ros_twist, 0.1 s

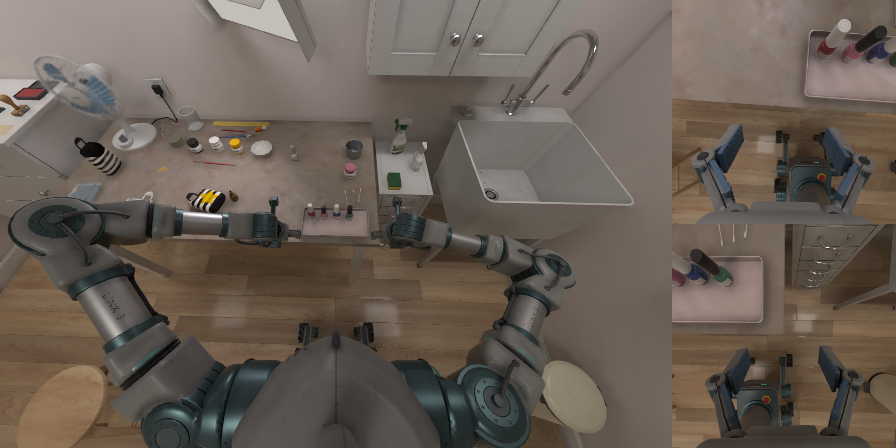R 469 -178 865, 37 2 -93, 1 -100 -2, 84. L 472 178 864, 37 -1 -93, 0 -100 1, 96. Base. Head 0 60. Camera 125 -4 1555, 49 0 -87, 0 -100 0

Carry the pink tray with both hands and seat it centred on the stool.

right_twist: {linear: {x: 0.000, y: 0.000, z: 0.000}, angular: {x: 0.00, y: 0.00, z: 0.00}}
right_gripper: {position: 0.084}
left_twist: {linear: {x: 0.000, y: 0.000, z: 0.000}, angular: {x: 0.00, y: 0.00, z: 0.00}}
left_gripper: {position: 0.096}
cmd_vel: {linear: {x: 0.052, y: -0.046}, angular: {z: -0.01}}
head: {pan: 0.00, tilt: 0.00}
